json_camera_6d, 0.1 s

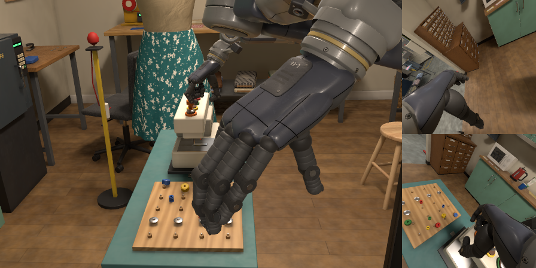R 10 -95 1272, 9 96 27, -93 17 -32, 24, tips 16 20 106, 17 74 107, 6 44 74, -10 40 66, -21 39 59. L 59 60 392, 4 92 39, 95 -16 27, 96, tips 15 12 123, 21 -106 124, 4 -106 125, -13 -107 122, -28 -104 102. Base. Camera 661, -4 -92 -39
{"right": {"position": [0.010, -0.095, 1.272], "rotation": [0.353, 0.228, -0.907, -0.932, 0.175, -0.319], "gripper": 0.024, "thumb": [0.016, 0.020, 0.106], "index": [0.017, 0.074, 0.107], "middle": [0.006, 0.044, 0.074], "ring": [-0.010, 0.040, 0.066], "little": [-0.021, 0.039, 0.059]}, "left": {"position": [0.059, 0.060, 0.392], "rotation": [-0.313, -0.360, 0.879, 0.949, -0.157, 0.273], "gripper": 0.096, "thumb": [0.015, 0.012, 0.123], "index": [0.021, -0.106, 0.124], "middle": [0.004, -0.106, 0.125], "ring": [-0.013, -0.107, 0.122], "little": [-0.028, -0.104, 0.102]}, "base": [0.000, 0.000, 0.000]}

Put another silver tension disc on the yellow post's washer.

{"right": {"position": [0.022, -0.059, 1.236], "rotation": [0.361, 0.226, -0.905, -0.928, 0.178, -0.326], "gripper": 0.024, "thumb": [0.016, 0.019, 0.106], "index": [0.017, 0.074, 0.107], "middle": [0.006, 0.044, 0.074], "ring": [-0.010, 0.040, 0.066], "little": [-0.021, 0.039, 0.059]}, "left": {"position": [0.060, 0.060, 0.391], "rotation": [-0.313, -0.362, 0.878, 0.949, -0.158, 0.273], "gripper": 0.096, "thumb": [0.015, 0.012, 0.123], "index": [0.021, -0.106, 0.124], "middle": [0.004, -0.106, 0.125], "ring": [-0.013, -0.107, 0.122], "little": [-0.028, -0.104, 0.102]}, "base": [0.000, 0.000, 0.000]}
